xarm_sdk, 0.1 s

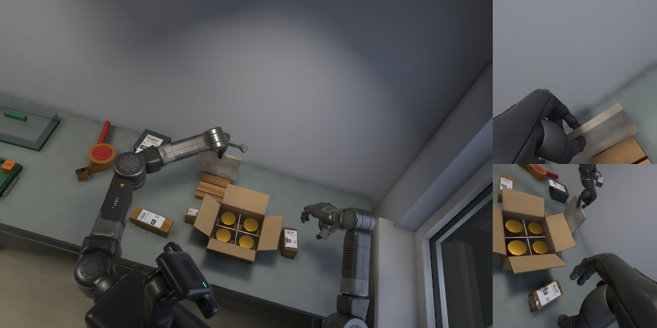R 598 -152 260, 0 0 -100, 39 92 0, 55, tips 15 12 125, 24 82 126, 6 82 126, -10 40 66, -21 39 59. L 710 301 171, 2 1 -100, -93 -37 -2, 2, tips 15 -33 124, 16 -55 125, 7 -44 64, -10 -41 57, -22 -41 52. Base. Camera -179 -203 1387, 58 25 -77, 57 -81 16
right.set_servo_cartesian([598.1, -152.0, 260.5, -179.9, -0.2, 157.2])
right.set_gripper_position(489)
right.move_thumb(15.0, 11.7, 124.6)
right.move_index(23.7, 82.1, 125.6)
right.move_middle(6.0, 81.6, 125.6)
right.move_ring(-9.9, 39.9, 65.9)
right.move_little(-21.5, 39.0, 59.2)
left.set_servo_cartesian([710.3, 300.5, 171.3, -179.0, 0.0, -68.0])
left.set_gripper_position(14)
left.move_thumb(14.9, -32.8, 123.6)
left.move_index(16.2, -54.6, 125.4)
left.move_middle(6.7, -44.2, 64.1)
left.move_ring(-9.7, -41.1, 57.2)
left.move_little(-21.8, -41.1, 51.9)
base.move(0.0, 0.0, 0.0)

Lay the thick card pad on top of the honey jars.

right.set_servo_cartesian([597.8, -151.9, 260.7, -180.0, -0.1, 157.2])
right.set_gripper_position(490)
right.move_thumb(15.0, 12.0, 124.6)
right.move_index(23.6, 82.6, 125.6)
right.move_middle(6.0, 81.5, 125.6)
right.move_ring(-10.0, 39.8, 65.9)
right.move_little(-21.4, 39.2, 58.7)
left.set_servo_cartesian([709.4, 299.7, 222.1, -171.7, 0.0, -68.0])
left.set_gripper_position(0)
left.move_thumb(16.0, -46.2, 119.3)
left.move_index(18.2, -42.0, 120.1)
left.move_middle(6.7, -45.2, 63.1)
left.move_ring(-9.8, -42.1, 56.2)
left.move_little(-21.7, -42.1, 50.9)
base.move(0.0, 0.1, 0.0)
